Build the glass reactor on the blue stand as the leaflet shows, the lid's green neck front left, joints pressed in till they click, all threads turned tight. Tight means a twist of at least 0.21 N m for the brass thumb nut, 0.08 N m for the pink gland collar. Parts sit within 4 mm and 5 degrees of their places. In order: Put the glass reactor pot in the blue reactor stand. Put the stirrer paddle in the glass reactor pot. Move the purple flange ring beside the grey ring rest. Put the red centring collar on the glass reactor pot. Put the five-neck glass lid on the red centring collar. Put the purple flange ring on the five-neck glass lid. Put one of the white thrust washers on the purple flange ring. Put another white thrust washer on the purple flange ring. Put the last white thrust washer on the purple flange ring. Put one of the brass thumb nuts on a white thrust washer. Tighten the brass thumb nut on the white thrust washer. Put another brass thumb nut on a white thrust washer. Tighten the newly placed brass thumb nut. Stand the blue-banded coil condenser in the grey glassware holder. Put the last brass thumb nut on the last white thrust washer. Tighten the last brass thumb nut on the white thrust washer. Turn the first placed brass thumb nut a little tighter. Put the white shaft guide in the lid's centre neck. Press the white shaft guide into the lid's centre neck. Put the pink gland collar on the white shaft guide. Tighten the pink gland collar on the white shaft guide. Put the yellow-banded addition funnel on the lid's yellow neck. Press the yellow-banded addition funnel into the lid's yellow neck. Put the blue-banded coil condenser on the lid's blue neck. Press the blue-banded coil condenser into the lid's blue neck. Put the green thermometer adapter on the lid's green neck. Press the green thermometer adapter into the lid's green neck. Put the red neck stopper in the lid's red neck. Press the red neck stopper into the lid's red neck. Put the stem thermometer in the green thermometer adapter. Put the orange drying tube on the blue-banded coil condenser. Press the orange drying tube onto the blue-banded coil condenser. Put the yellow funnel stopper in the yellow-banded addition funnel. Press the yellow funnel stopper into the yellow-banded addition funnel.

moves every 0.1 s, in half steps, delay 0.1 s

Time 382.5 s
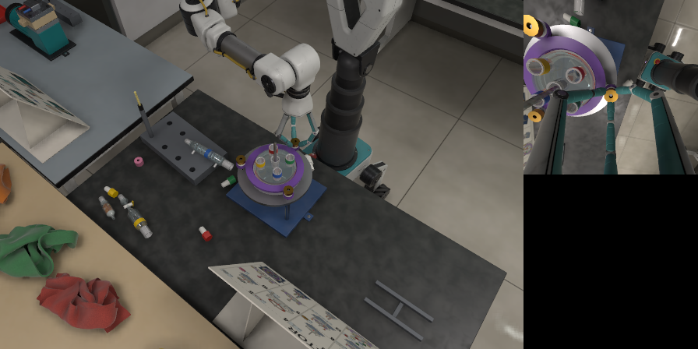C555 R519740444500600500584500555020t500484698i515508698m485508698e456673505

R504496501500514500500
R504496501500516500500
R504496501500514500500
hold
hold
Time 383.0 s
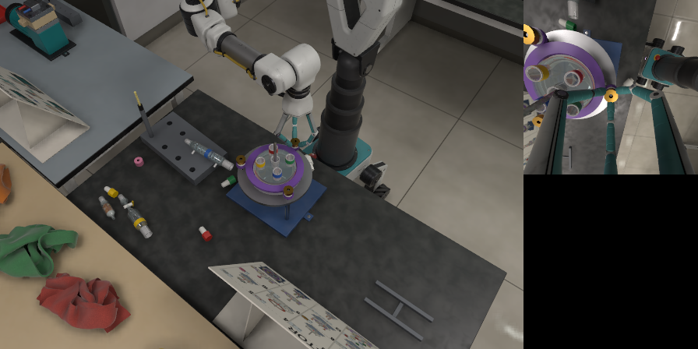C555 R519740444500600500588500548020t500484698i515508698m486508698e456673506

R504496501500504500500
hold
hold
Rm540466473
hold
R504496501500506502500t500535485i450482473
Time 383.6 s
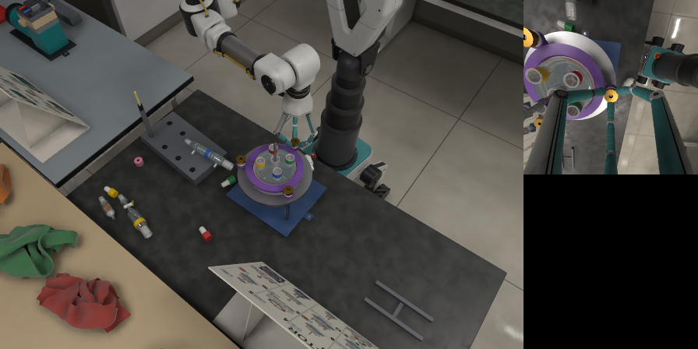C555 R519740444500600500589500546020t500484698i515508698m485508698e456673506

R504496499500510502500
R504496499500512500500
R504496499500514500500
R504496501500514500500
R504496501500514500500
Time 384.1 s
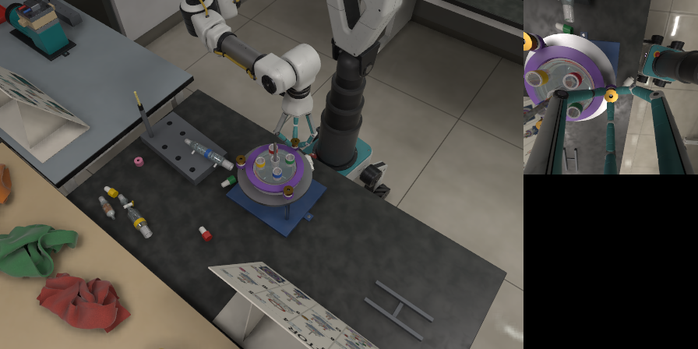C555 R519740444500600500591500541020t500484698i515508698m485508698e456673505

R504496501500514500500m541466472
R504496499500514500500
R504496499500516500500
R504496499500516500500
R504496501500516500500
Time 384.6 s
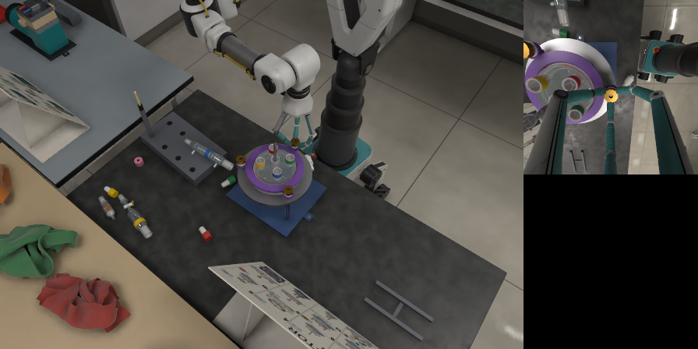C555 R519740444500600500594500533020t500484698i515508698m485508698e456674506

R504496501500514500500
hold
hold
hold
hold
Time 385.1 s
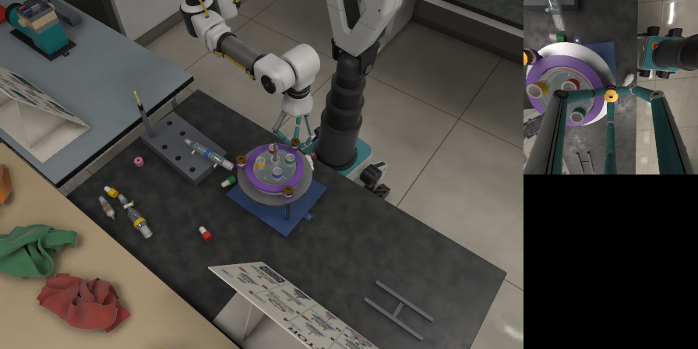C555 R519740444500600500596500527020t500484698i515508698m485508698e456674506

R504496499500506502500
R504496499500510502500
R504496499500514500500
R504496501498514500500
R504496501498514500500
R504496501500514500500
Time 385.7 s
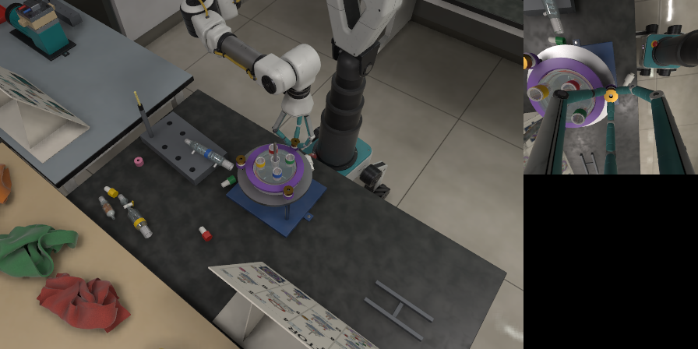C555 R519740444500600500598500521020t500484698i515508698m485508698e456674506

hold
hold
hold
Ri450483473m541465472
hold
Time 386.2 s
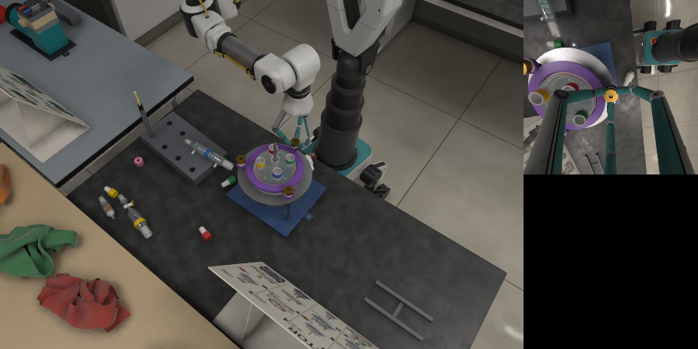C555 R519740444500600500599500517020t500484698i515508698m485508698e456674506

hold
Rt500518494i473490489m522482489
Rt500501500i500500501m500500501
Rt500499500i501501500m499500500
Rt500499500i501502500m498500500
Rt500499499i500502499m498500499
Rt500499499i501501499m498501499
